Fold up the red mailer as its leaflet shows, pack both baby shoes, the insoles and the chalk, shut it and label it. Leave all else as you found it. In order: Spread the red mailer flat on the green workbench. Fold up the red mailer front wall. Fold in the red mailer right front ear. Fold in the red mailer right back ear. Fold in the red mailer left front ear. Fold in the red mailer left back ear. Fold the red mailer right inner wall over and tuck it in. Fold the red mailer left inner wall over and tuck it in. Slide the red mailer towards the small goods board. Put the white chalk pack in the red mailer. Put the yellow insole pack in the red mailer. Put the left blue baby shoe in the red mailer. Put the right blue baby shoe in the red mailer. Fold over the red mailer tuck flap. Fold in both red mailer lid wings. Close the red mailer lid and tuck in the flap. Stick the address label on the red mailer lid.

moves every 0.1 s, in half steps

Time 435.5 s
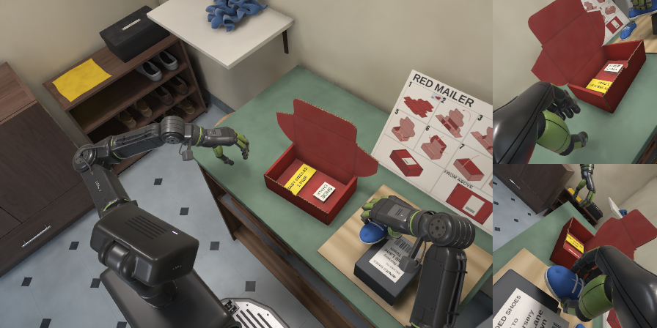C553 R544725361493598519430481569041t515520624i521577625m504575625r487573622l472573609e542717275 L455727428528596493407526473032t515477625i521430625m504430625r488429621l473427609e346708424

R440502578500496500500e498498558
R438502576500494500500e495494555
R437502572
R435502571503498500500
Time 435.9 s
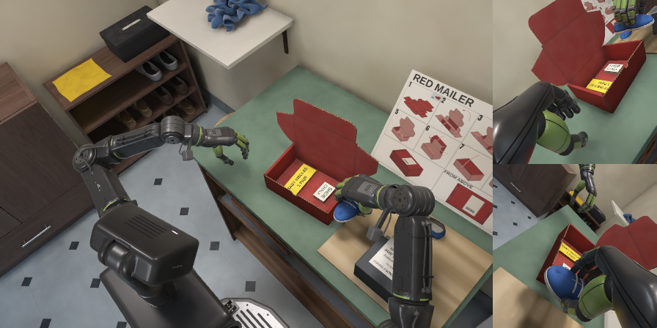C553 R530726378492598519428482567041t515520624i521577625m504575625r487573622l472573609e541717289 L455727428528596493407526473032t515477625i521430625m504430625r488429621l473427609e346708424

R432504571503496500500
R432504571
R432502571501498501500
R434502570500498500500
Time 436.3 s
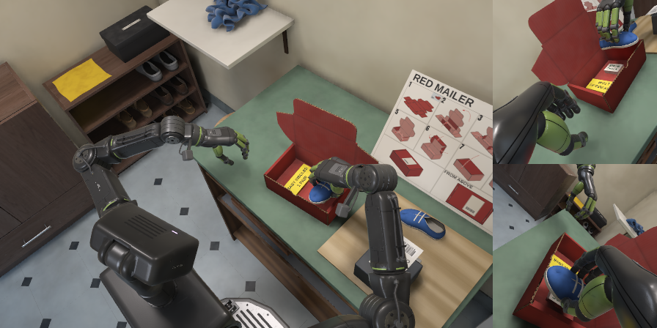C553 R515727395491598519427481565041t515520624i521577625m504575625r487573622l472573609e537717303 L455727428528596493407526473032t515477625i521430625m504430625r488429621l473427609e346708424

R432502568501496499500
R434502570e470490562
R435506568501498501500e467486562
R448518560
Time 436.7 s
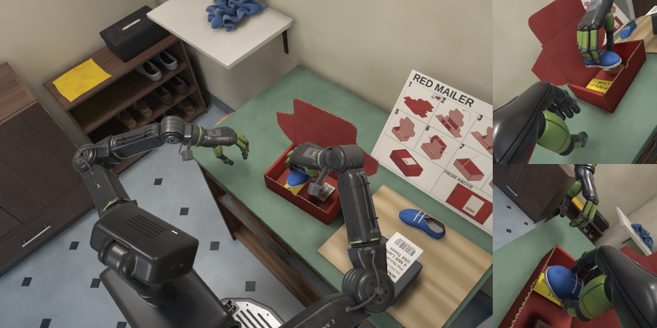C553 R502728409491598518425481564041t515520624i521577625m504575625r487573622l472573609e531715318 L455727428528596493407526473032t515477625i521430625m504430625r488429621l473427609e346708424

R463536550
R484558529
R499568510
R504562501
